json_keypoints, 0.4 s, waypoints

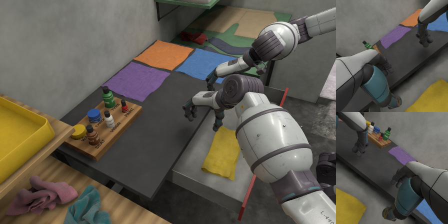R 592 93 910, 6 1 -100, 99 15 6, 76, tips 21 9 153, 30 106 154, 6 106 154. L 593 283 916, 7 -1 -100, -99 15 -7, 76, tips 21 -10 153, 30 -105 155, 6 -106 154. Base. Camera 352 870 1560, 41 -61 -68, -86 -50 -7
{"right": {"points": [584.5, 90.9, 1030.1, 544.4, 85.5, 907.4, 639.1, 99.7, 913.3], "thumb": [21.0, 9.5, 153.1], "index": [30.1, 105.7, 154.3], "middle": [6.0, 106.0, 154.4]}, "left": {"points": [584.9, 283.7, 1035.9, 546.0, 289.8, 912.9, 640.2, 275.4, 919.5], "thumb": [21.2, -9.9, 153.3], "index": [29.7, -105.5, 155.0], "middle": [5.7, -106.0, 154.4]}, "base": [0.0, 0.0, 0.000]}

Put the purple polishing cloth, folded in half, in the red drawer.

{"right": {"points": [740.6, 49.2, 1042.3, 693.0, 42.3, 922.2, 788.3, 56.8, 922.3], "thumb": [21.0, 9.2, 153.1], "index": [30.1, 105.3, 154.4], "middle": [6.0, 105.6, 154.4]}, "left": {"points": [740.7, 234.4, 1048.7, 695.2, 241.6, 928.0, 789.5, 226.9, 929.3], "thumb": [21.3, -10.0, 153.3], "index": [29.7, -105.7, 154.9]}}
